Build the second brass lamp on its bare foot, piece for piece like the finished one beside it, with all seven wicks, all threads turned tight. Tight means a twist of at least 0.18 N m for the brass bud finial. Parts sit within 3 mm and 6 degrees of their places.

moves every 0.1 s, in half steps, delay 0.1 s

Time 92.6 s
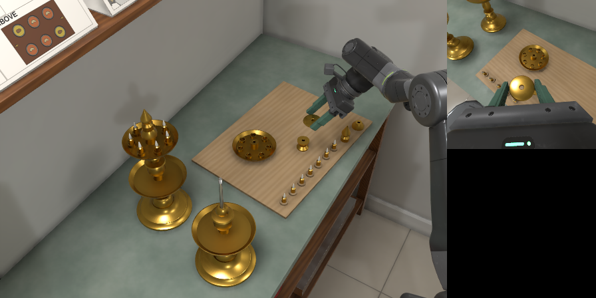C545 R552735508436577497496500600055e596646425

R445448423500482500500
R447448423498482500500
R447448421498484500500
R447448423500484502500
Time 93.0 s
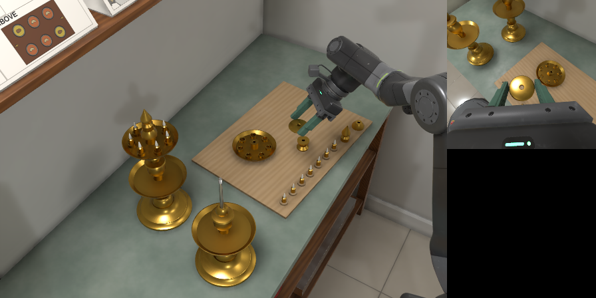C545 R538723489437577488481500598055e592638412

R447450421500482502500
R447450423500482500500
R445448423500484500500
R447448421500484500500
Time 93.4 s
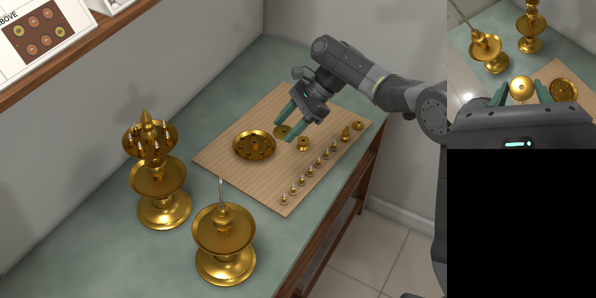C545 R526712472439577480469500595055e590633401

R447448421498482500500
R447448423498482500500
R447448423500484502500
R447448423500484502500
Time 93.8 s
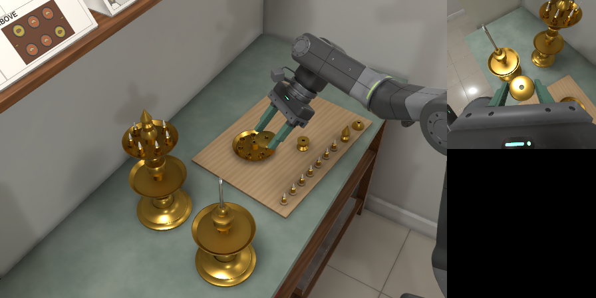C545 R513701455443577472457500590055e588629391

R447448423500484500500
R447450423500482500500
R448452425499484502500
R451460428499488502500
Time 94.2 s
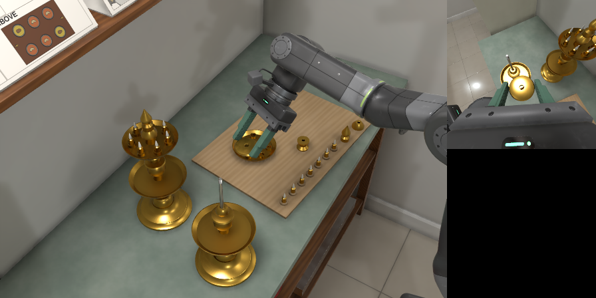C545 R501690438447577465445500584055e587627384

R454474433500490500500
R461488444
R470502456
R485514473
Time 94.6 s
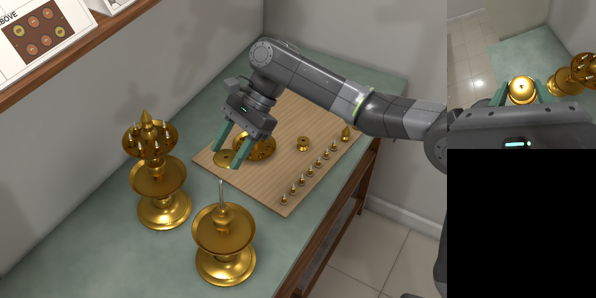C545 R490684424449577461439500580055e584627379

R495522487
R499516496
hold
hold
